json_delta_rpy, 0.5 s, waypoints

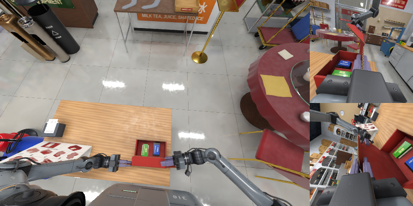R 121 -51 1053, -25 96 -15, 56 2 -83, 14. L 81 158 986, 3 -100 0, -100 -3 0, 7. Base. Head 6 69. Camera 216 6 1768, 36 4 -93, 10 -100 0

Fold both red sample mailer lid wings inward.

{"right": {"position": {"x": 0.4, "y": -22.0, "z": 0.2}, "rotation": {"roll": 0.0, "pitch": -0.1, "yaw": 0.2}, "grip": 0.40}, "left": {"position": {"x": -0.5, "y": 0.4, "z": 0.0}, "rotation": {"roll": 0.4, "pitch": -0.3, "yaw": 0.0}, "grip": 0.00}, "base": {"forward": -0.6, "left": -0.3, "turn_left": 0.0}, "head": {"pan": -0.4, "tilt": -0.3}}
